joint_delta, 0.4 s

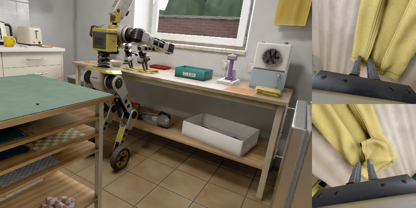R joints 73 30 -92 120 52 -91 22, 391 -78 818, 34 -5 -94, 88 -35 33, 18. L joints 75 42 -93 110 55 -75 -16, 463 149 804, 34 1 -94, -94 -1 -34, 18. Torso joints 358. Base. Camera -1413 -1326 1121, 82 50 -28, 54 -84 8

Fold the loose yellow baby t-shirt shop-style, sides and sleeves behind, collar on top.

R507510528495569504463500 L516496517483577475465503 B500500500
